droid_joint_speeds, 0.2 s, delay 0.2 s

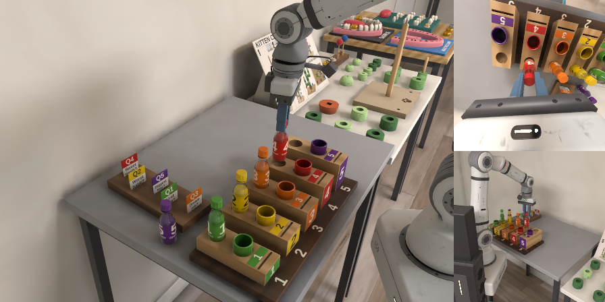R joints 31 2 120 0 57 -16, 389 -200 977, 0 -1 -100, 26 97 -1, 21. Torso joints 399. Base. Camera 471 610 1417, 5 -84 -54, -100 -6 1

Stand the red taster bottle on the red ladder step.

[0.00, 0.01, 0.00, 0.00, -0.01, 0.00, 0.85, 0.000, 0.000, 0.000, 0.00]
